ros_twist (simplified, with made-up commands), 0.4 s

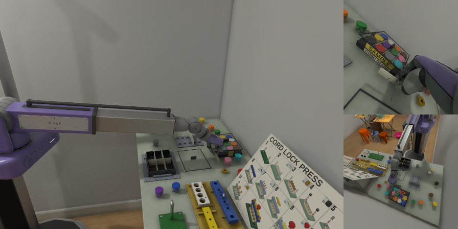R 927 304 839, 11 4 -99, 93 34 12, 0, tips 15 40 122, 24 54 121, 6 54 123, -8 32 78, -18 32 70. Base. Camera 823 -731 1539, -11 90 -43, 99 13 1

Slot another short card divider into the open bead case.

twist: {linear: {x: -0.039, y: -0.010, z: 0.113}, angular: {x: -0.01, y: 0.01, z: -0.23}}
gripper: {position: 0.000}
thumb: {thumb_x: 0.004, thumb_y: 0.026, thumb_z: -0.013}
index: {index_x: -0.003, index_y: -0.013, index_z: -0.006}
middle: {middle_x: -0.001, middle_y: -0.016, middle_z: -0.006}
ring: {ring_x: 0.000, ring_y: -0.003, ring_z: -0.011}
little: {little_x: 0.004, little_y: -0.001, little_z: -0.014}
cmd_vel: {linear: {x: 0.000, y: 0.000}, angular: {z: 0.000}}
